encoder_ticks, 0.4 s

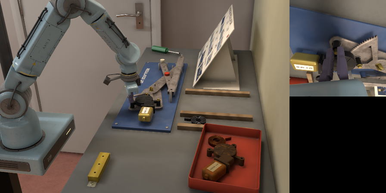R joints -19 31 20 117 -29 41 17, 427 251 56, 1 0 -100, -40 91 0, 8. Torso joints 572. Base. Camera 768 -1007 727, -19 87 -46, 98 20 -4
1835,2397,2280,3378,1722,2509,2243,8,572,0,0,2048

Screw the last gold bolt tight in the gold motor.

1714,2389,2123,3368,1870,2498,2701,0,572,0,0,2048
